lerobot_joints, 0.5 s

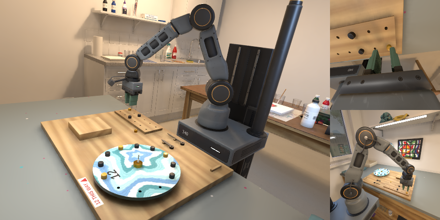R joints 46 18 117 1 45 -47, 335 -283 78, 1 1 -100, 0 -100 -1, 26. Torso joints 486. Base. Camera 858 517 393, -64 -69 -33, -75 65 12
{"j1.pos": 46.1, "j2.pos": 17.8, "j3.pos": 116.9, "j4.pos": 0.9, "j5.pos": 45.4, "j6.pos": -46.8, "grip.pos": 27, "t1.pos": 486.2, "forward.pos": 0.0, "left.pos": 0.0, "turn_left.pos": 0.0}

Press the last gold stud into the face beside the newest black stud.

{"j1.pos": 47.3, "j2.pos": 20.0, "j3.pos": 116.2, "j4.pos": 0.4, "j5.pos": 43.6, "j6.pos": -47.7, "grip.pos": 27, "t1.pos": 486.2, "forward.pos": 0.0, "left.pos": 0.0, "turn_left.pos": 0.0}
